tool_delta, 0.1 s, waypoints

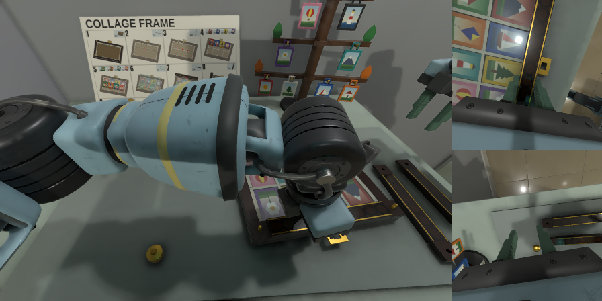R 478 256 368, 1 100 0, 16 0 -99, 40. L 153 323 148, 29 95 4, 16 0 -99, 30. Base. Camera 373, 0 70 71, 100 0 0

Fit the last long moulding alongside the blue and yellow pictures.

R468544507500500454503 L505499480500499500512 B500501500
